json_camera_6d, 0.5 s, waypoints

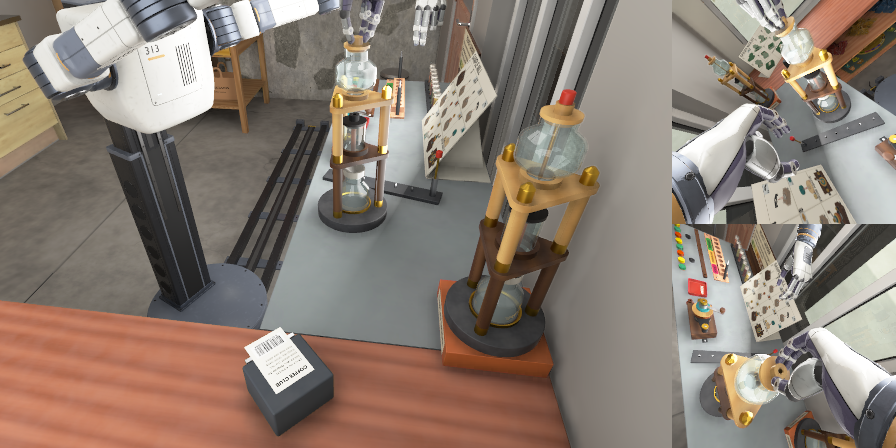R 49 -417 914, 0 79 61, 79 -37 48, 18, tips 16 28 124, 23 61 125, 6 59 125, -10 42 56, -22 41 51. L 232 -511 1132, 0 79 61, 23 -59 77, 45, tips 15 -17 124, 24 -77 125, 6 -77 125, -10 -40 66, -22 -39 60. Base. Camera 710, 0 -79 -61
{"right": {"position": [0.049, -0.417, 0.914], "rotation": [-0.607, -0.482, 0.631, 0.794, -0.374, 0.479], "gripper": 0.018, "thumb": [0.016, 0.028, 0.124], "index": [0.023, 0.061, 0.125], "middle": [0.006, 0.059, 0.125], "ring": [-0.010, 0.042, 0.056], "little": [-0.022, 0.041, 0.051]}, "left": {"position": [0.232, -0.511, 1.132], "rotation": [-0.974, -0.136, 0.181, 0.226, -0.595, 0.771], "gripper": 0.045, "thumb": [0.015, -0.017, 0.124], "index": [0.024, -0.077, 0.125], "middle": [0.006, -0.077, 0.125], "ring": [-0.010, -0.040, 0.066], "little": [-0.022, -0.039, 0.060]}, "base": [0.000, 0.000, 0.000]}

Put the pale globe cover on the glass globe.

{"right": {"position": [0.049, -0.412, 0.917], "rotation": [-0.608, -0.483, 0.631, 0.794, -0.373, 0.479], "gripper": 0.003, "thumb": [0.015, 0.036, 0.122], "index": [0.023, 0.058, 0.125], "middle": [0.006, 0.056, 0.124], "ring": [-0.011, 0.042, 0.057], "little": [-0.021, 0.041, 0.051]}, "left": {"position": [0.232, -0.511, 1.132], "rotation": [-0.974, -0.136, 0.181, 0.226, -0.595, 0.771], "gripper": 0.045, "thumb": [0.015, -0.016, 0.124], "index": [0.024, -0.076, 0.126], "middle": [0.006, -0.077, 0.125], "ring": [-0.011, -0.040, 0.066], "little": [-0.021, -0.039, 0.060]}, "base": [0.000, 0.000, 0.000]}
